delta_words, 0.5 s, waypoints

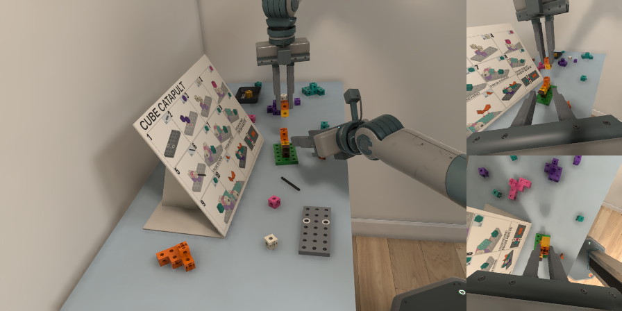R 94 445 989, 1 100 0, 100 -1 0, 19. L 129 487 867, -42 41 81, 89 0 46, 42. Base. Camera 584, -5 51 86, 100 10 0

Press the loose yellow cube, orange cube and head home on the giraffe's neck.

R left 5 down 2 near 3 cw 1 close 19 L right 1 B500500500
